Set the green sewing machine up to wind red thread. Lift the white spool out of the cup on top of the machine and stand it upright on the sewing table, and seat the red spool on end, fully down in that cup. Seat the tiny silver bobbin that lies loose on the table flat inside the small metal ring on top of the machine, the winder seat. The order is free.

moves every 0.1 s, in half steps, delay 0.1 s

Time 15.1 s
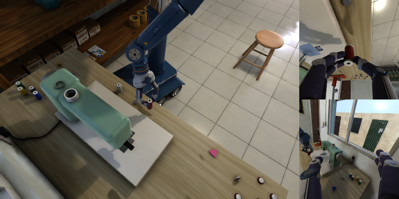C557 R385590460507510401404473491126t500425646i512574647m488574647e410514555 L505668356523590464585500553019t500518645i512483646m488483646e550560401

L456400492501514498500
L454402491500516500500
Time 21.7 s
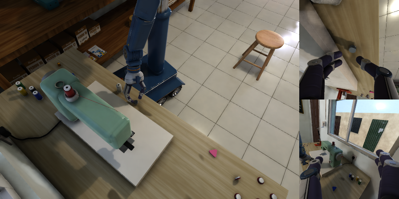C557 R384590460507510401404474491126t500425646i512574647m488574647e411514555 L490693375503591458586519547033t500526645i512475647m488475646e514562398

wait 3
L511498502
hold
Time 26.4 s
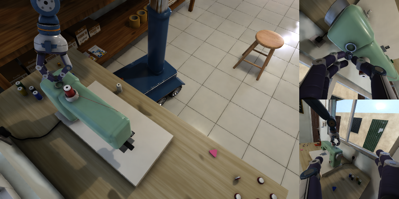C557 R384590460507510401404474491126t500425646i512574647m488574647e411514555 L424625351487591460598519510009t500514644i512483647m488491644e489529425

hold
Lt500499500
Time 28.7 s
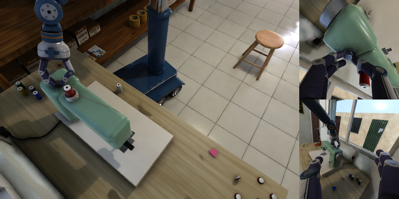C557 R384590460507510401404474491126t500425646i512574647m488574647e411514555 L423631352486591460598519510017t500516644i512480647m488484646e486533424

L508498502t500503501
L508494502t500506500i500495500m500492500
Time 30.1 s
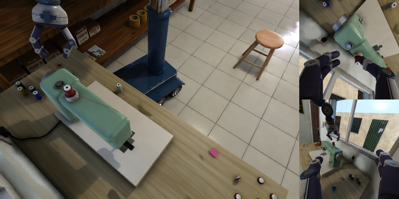C557 R384590460507510401404474491126t500425646i512574647m488574647e411514555 L427608362486591460598519509045t500531645i512469646m488470646e496517435

hold
hold
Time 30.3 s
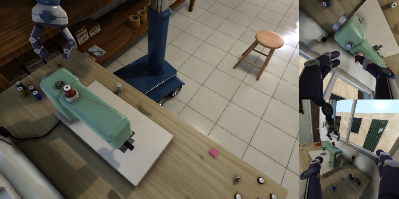C557 R384590460507510401404474491126t500425646i512574647m488574647e411514555 L427608362486591460598519509045t500531645i512469646m488470646e496517435

hold
hold
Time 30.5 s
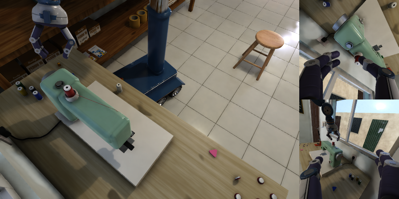C557 R384590460507510401404474491126t500425646i512574647m488574647e411514555 L427608362486591460598519509045t500531645i512469646m488470646e496517435

hold
hold
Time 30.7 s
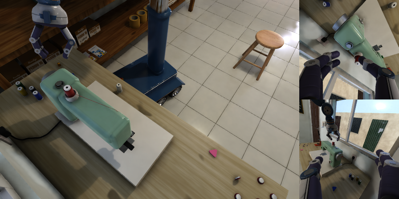C557 R384590460507510401404474491126t500425646i512574647m488574647e411514555 L427608362486591460598519509045t500531645i512469646m488470646e496517435

hold
hold
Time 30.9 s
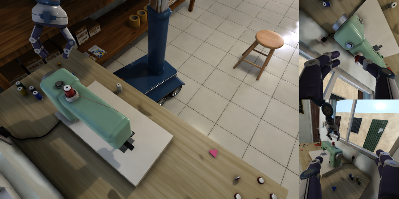C557 R384590460507510401404474491126t500425646i512574647m488574647e411514555 L427608362486591460598519509045t500531645i512469646m488470646e496517435

done
